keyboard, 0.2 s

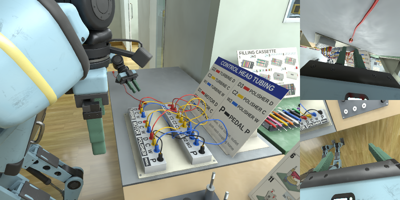R -95 214 298, 0 100 0, 22 0 -98, 110. L -75 461 994, 55 59 -59, 73 0 68, 23. Base. Camera 525, 0 47 88, 100 -1 0

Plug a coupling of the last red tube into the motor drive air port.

L> a1 f4 q1
